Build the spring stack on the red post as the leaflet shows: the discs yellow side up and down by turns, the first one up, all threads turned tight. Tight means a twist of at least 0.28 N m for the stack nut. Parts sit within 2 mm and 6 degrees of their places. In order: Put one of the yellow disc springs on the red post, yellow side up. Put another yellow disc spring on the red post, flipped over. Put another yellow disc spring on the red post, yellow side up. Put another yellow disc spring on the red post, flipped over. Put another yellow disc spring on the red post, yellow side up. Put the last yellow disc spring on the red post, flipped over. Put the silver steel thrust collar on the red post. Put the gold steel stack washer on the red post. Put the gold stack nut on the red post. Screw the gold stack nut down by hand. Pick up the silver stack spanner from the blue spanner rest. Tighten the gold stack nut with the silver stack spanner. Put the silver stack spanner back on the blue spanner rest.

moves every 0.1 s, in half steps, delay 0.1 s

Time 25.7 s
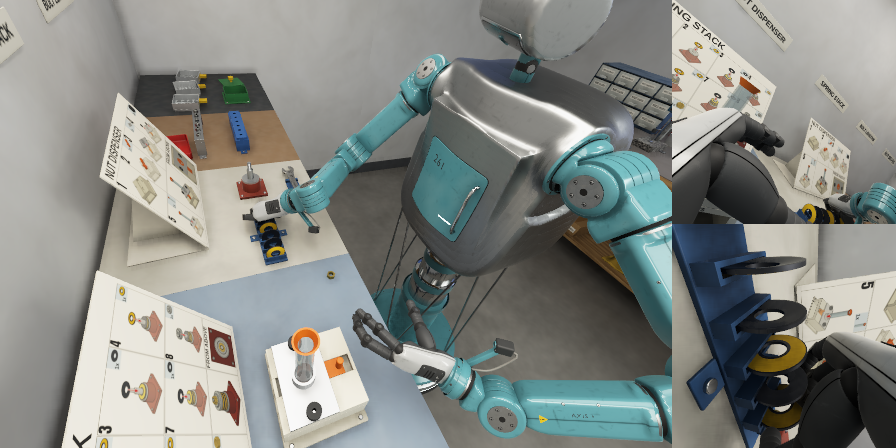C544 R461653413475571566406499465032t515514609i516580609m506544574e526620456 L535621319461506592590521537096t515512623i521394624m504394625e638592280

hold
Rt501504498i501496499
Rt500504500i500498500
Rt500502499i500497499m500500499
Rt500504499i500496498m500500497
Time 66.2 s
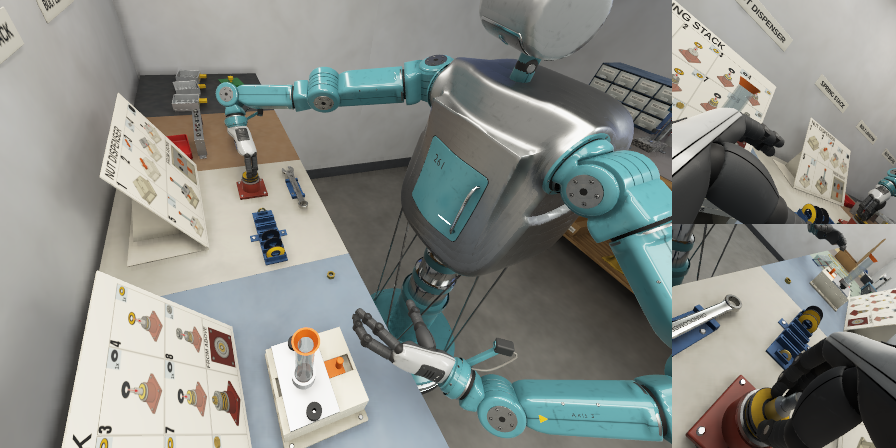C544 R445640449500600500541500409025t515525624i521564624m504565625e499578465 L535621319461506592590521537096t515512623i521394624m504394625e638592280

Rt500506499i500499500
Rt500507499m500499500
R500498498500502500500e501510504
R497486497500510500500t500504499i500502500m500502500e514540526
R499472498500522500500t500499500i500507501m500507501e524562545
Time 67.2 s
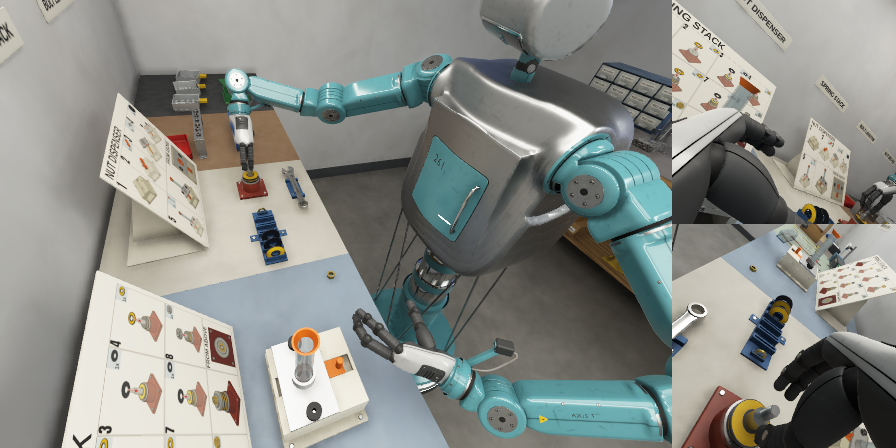C544 R445631448500600500516500401039t515520624i521574625m504574625e506591476 L535621319461506592590521537096t515512623i521394624m504394625e638592280

R507482496498532500500
R505490495498520500500
R502496499500508500500
R500500500
hold
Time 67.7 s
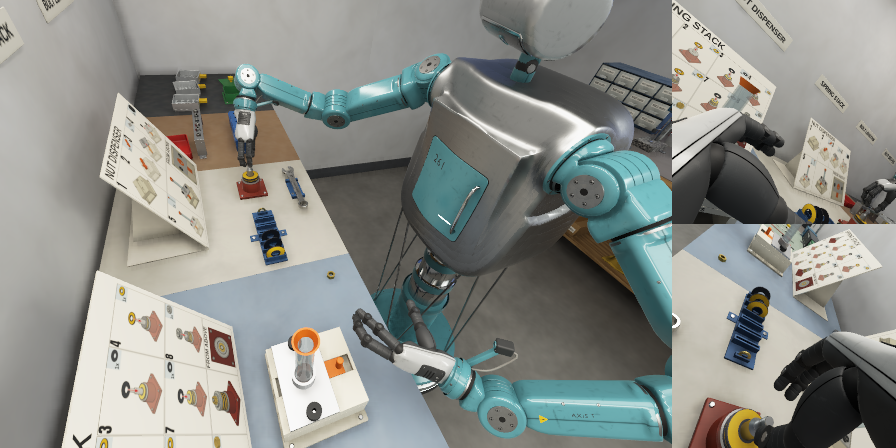C544 R446627448500600500498500400039t515520624i521574625m504574625e511597480 L535621319461506592590521537096t515512623i521394624m504394625e638592280

hold
Rt500499500i500501500
Rt500493501i499508501m500493497
Rt500482502i497519502m501475479
Rt500476500i495525499m501472463
Rt500476498i495522497m501480458
Ri498513497m501493474
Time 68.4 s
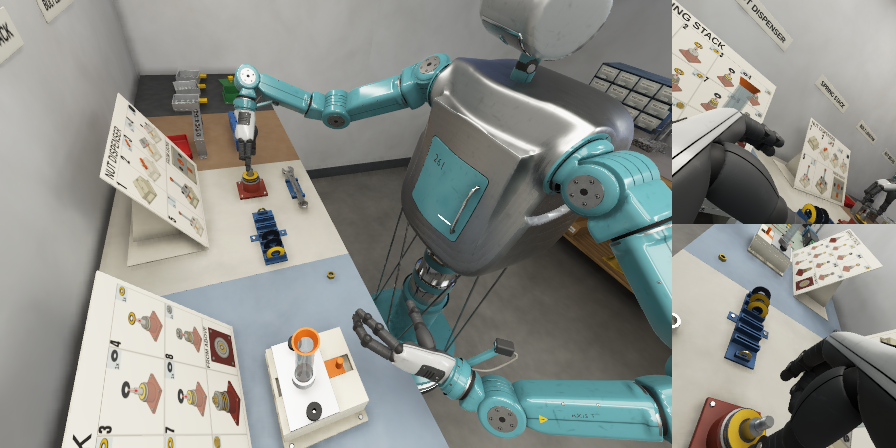C544 R446628448500600500498500400057t515500626i518596626m505547597e511597480 L535621319461506592590521537096t515512623i521394624m504394625e638592280

Rt500491498i498506498m501497488
Rm501499494
Ri499501500m500500495
R504502491501506502500t500505501i500495501
R511504472504516509500t500511501i500489501
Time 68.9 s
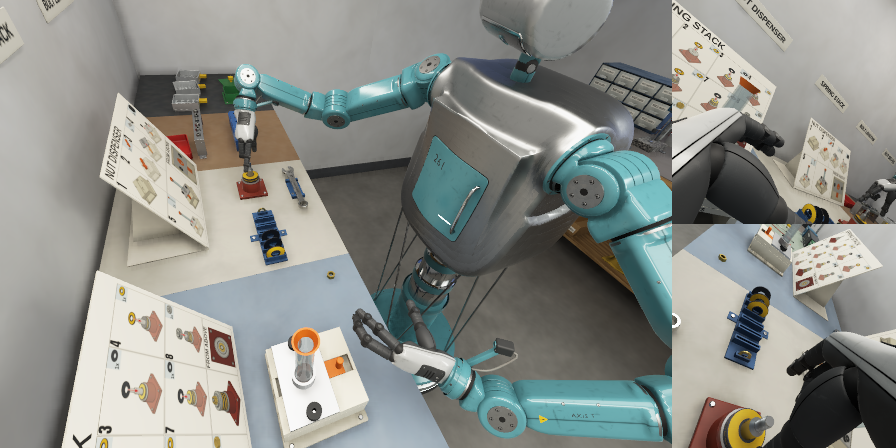C544 R446628448500600500497500400071t515488623i515604624m506543575e511597480 L535621319461506592590521537096t515512623i521394624m504394625e638592280

R519506455506526516500t500512501i500487501
R523506448507530520500t500511499i500488494
R524508446509532523500t500510494i500489487
R524508446509532521500t500512487i500492487
R524508444507530520500t500510486i500497492
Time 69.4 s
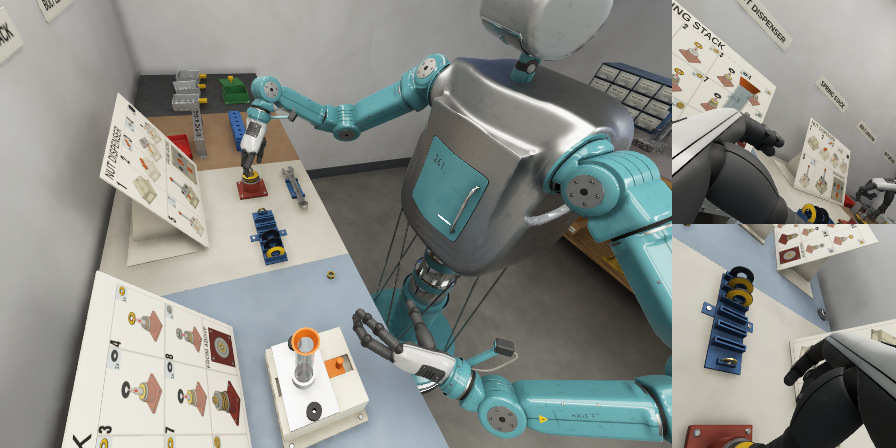C544 R451629436485598509473505404042t515506621i515583617m506544574e519608482 L535621319461506592590521537096t515512623i521394624m504394625e638592280

R524508444507530520500t500503494i500498496e531540477
R524508444509532521500t500501498e529538468
R524508444509532521500t500501498i500499498e526534463
R524508446509532523500
R524510446509532523500
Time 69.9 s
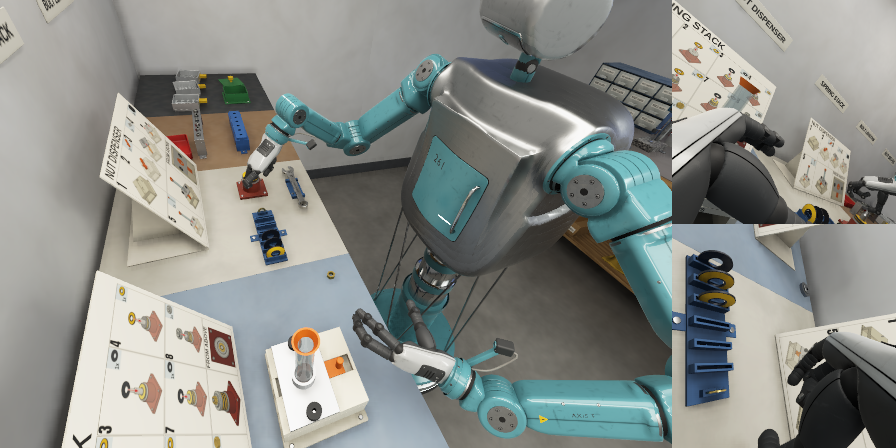C544 R457631422471593523446504416033t515514610i515580610m506544574e527618476 L535621319461506592590521537096t515512623i521394624m504394625e638592280

R522510446509532521500t500500499
R522508446509530521500
R520508445509530523500
R522508446509532523500
R522508444509532521500e510508434
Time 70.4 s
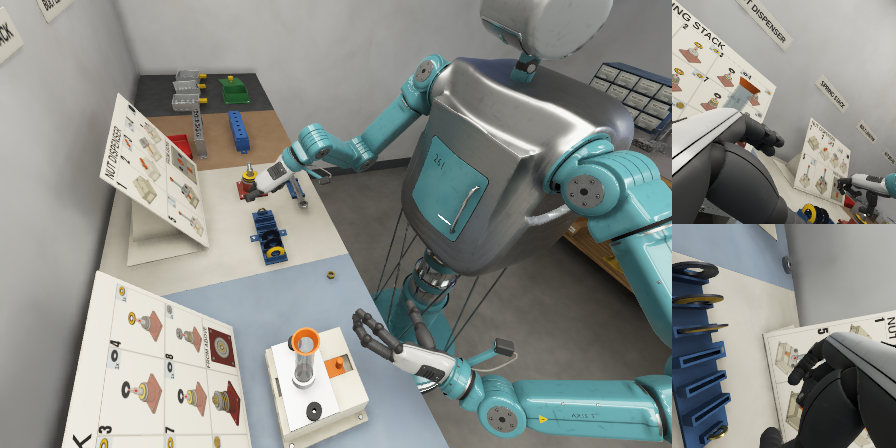C544 R462633409463584539425497434032t515514609i515580610m506544574e532624462 L535621319461506592590521537096t515512623i521394624m504394625e638592280

R520508443509532521500e496496441
R520510445509532521500e497494439
R519512447509532523500
R518520451507528520500
R514536458506522516500
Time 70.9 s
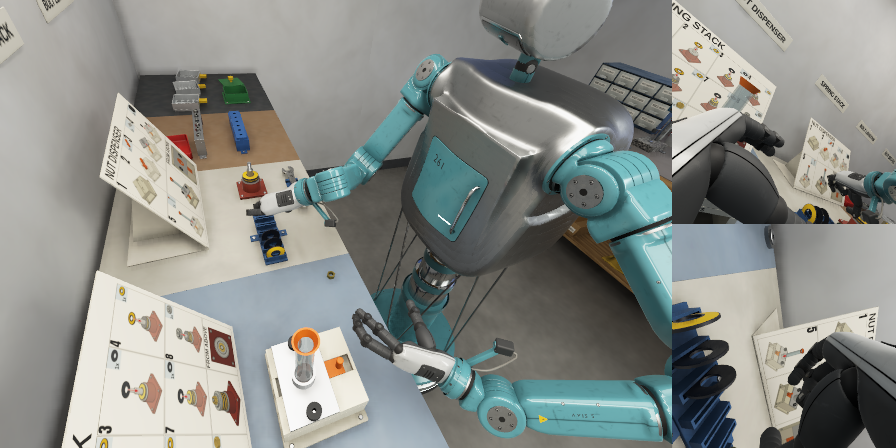C544 R468636395461573556411485457032t515514609i515580610m506544574e533624445 L535621319461506592590521537096t515512623i521394624m504394625e638592280

R511550474506516510500
R505552487503508505500
R500540498
R500520502
R500506502
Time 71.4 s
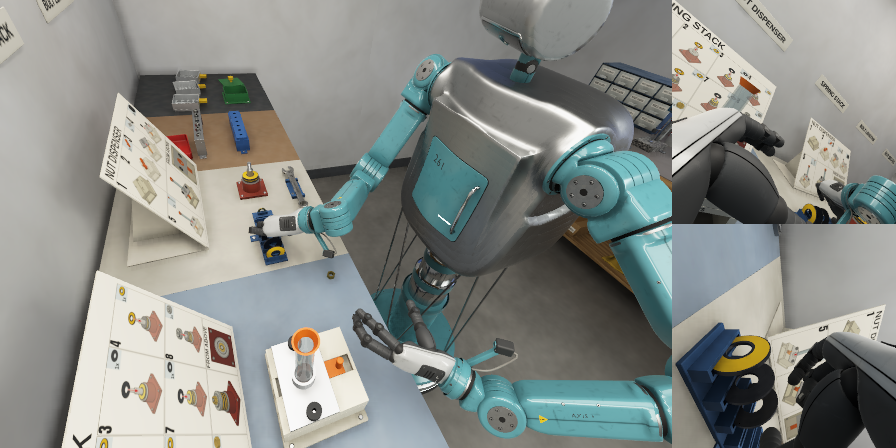C544 R469646391462569562408481466032t515514609i515580610m506544574e537624436 L535621319461506592590521537096t515512623i521394624m504394625e638592280

hold
hold
R500514498
R501528496
R501532496
R500524500
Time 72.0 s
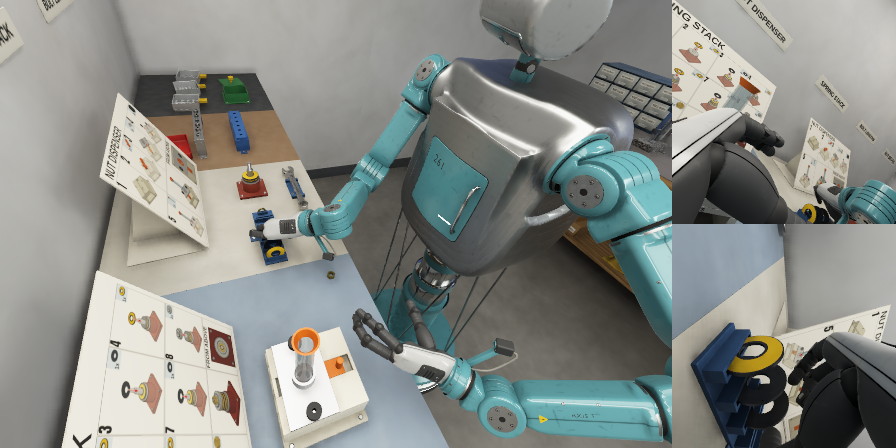C544 R470649390462569562408481465032t515514609i515580610m506544574e538625436 L535621319461506592590521537096t515512623i521394624m504394625e638592280

R500512500
R500504500
hold
hold
Rt501505498i501495498
hold
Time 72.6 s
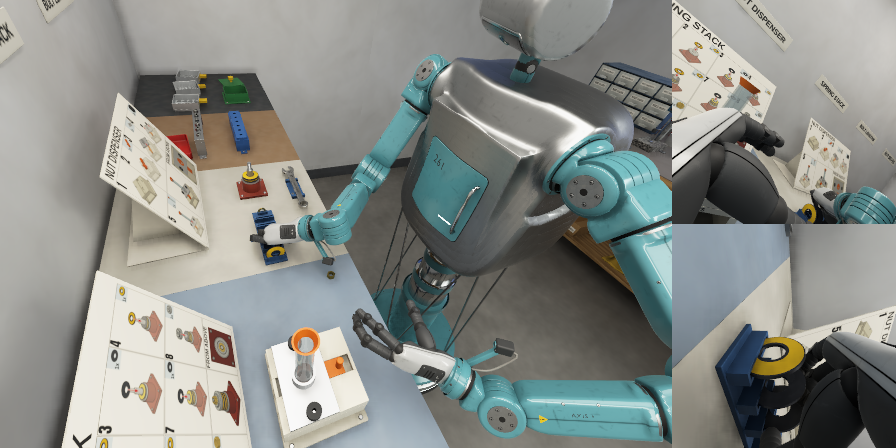C544 R470652390462569562408481465032t515514609i515580610m506544574e539625436 L535621319461506592590521537096t515512623i521394624m504394625e638592280

hold
Rt501502499i501496500
Rt500501499i500497499
Rt500503499i501496498m500500497
R500496500
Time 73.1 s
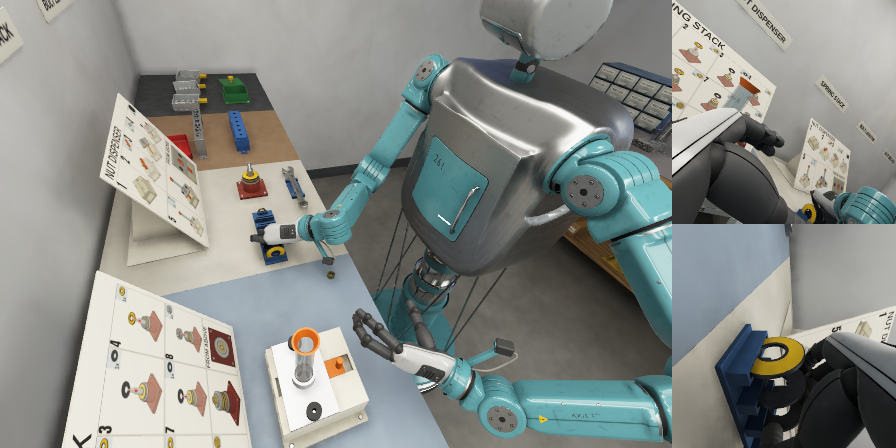C544 R470652390462569562408481465027t516517607i516576608m506544574e539625436 L535621319461506592590521537096t515512623i521394624m504394625e638592280

R500488500t500504499i501495499m500500497
R500482500m500500497
R500480500m500500497
R498470501494498499500
R497454505487498495500m501500497
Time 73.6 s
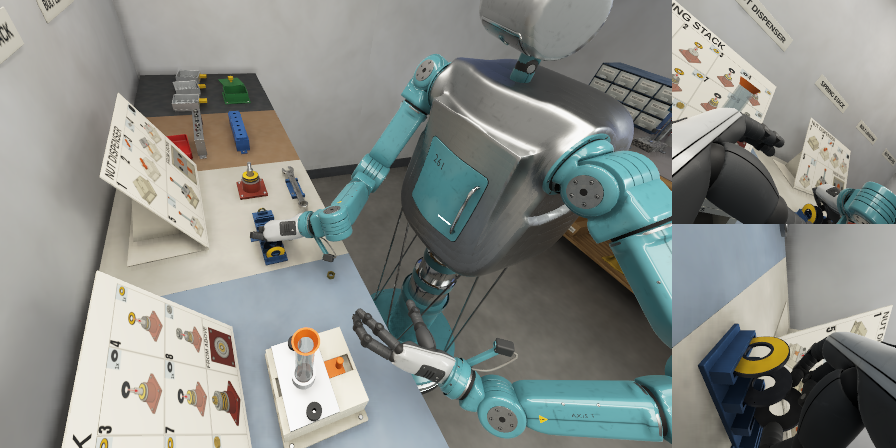C544 R470649390462570561408481465027t516517607i517576608m506544569e538625436 L535621319461506592590521537096t515512623i521394624m504394625e638592280

R494448517478498488500e485498525
R488452530471498485500m500500497
R481462543465496483500
R477476550463496483500e485502560
R477482552463496483500e473494574
